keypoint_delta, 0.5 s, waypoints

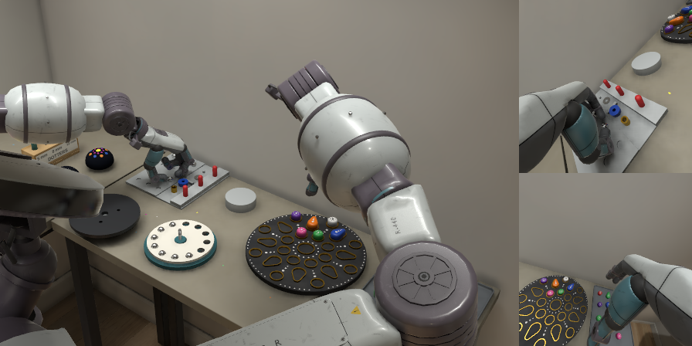R 173 683 1058, 0 100 0, 80 0 60, 119, tips 21 -14 152, 30 130 154, 6 130 155. L -221 948 1442, 2 100 2, -84 2 -55, 9, tips 24 -37 133, 26 -79 135, 8 -54 93. Camera 962, 1 54 84, 100 -2 0

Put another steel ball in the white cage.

R500500500 L500508500505500503495500497t500494500i500505500m500500500
